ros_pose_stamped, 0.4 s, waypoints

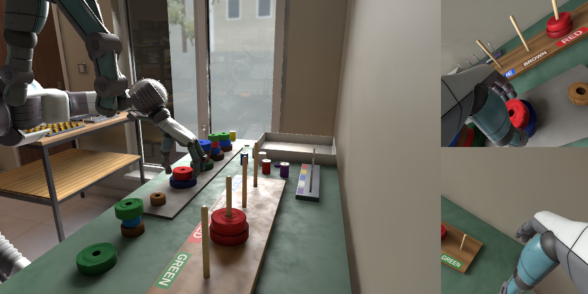R 785 -230 1214, 0 0 -100, 100 0 0, 119, tips 21 -14 152, 30 130 154, 6 130 155. L 648 297 909, 0 0 -100, -100 -8 0, 72, tips 21 -11 153, 30 -104 155, 6 -103 155. Base. Camera 1054 -468 1246, -32 90 -29, 94 33 -1
right_pose: {position: {x: 0.7849, y: -0.2298, z: 1.2139}, orientation: {x: -0.707, y: -0.707, z: 0.000, w: 0.000}}
right_gripper: {position: 0.1190}
right_thumb: {thumb_x: 0.0213, thumb_y: -0.0136, thumb_z: 0.1519}
right_index: {index_x: 0.0299, index_y: 0.1296, index_z: 0.1536}
right_middle: {middle_x: 0.0058, middle_y: 0.1303, middle_z: 0.1545}
left_pose: {position: {x: 0.6477, y: 0.2970, z: 0.9094}, orientation: {x: 0.736, y: -0.677, z: 0.000, w: 0.001}}
left_gripper: {position: 0.0724}
left_thumb: {thumb_x: 0.0213, thumb_y: -0.0110, thumb_z: 0.1534}
left_index: {index_x: 0.0300, index_y: -0.1044, index_z: 0.1549}
left_middle: {middle_x: 0.0059, middle_y: -0.1032, middle_z: 0.1548}
base: {forward: 0.0000, left: 0.0000, turn_left: 0.000}

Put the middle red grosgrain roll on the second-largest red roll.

right_pose: {position: {x: 0.7845, y: -0.2299, z: 1.2142}, orientation: {x: -0.707, y: -0.707, z: 0.000, w: 0.000}}
right_thumb: {thumb_x: 0.0212, thumb_y: -0.0135, thumb_z: 0.1519}
left_pose: {position: {x: 0.6478, y: 0.2976, z: 0.9078}, orientation: {x: 0.736, y: -0.677, z: 0.001, w: 0.000}}
left_gripper: {position: 0.0470}
left_thumb: {thumb_x: 0.0212, thumb_y: -0.0140, thumb_z: 0.1534}
left_index: {index_x: 0.0300, index_y: -0.0967, index_z: 0.1549}
left_middle: {middle_x: 0.0059, middle_y: -0.0973, middle_z: 0.1548}
base: {forward: 0.0001, left: 0.0000, turn_left: 0.000}
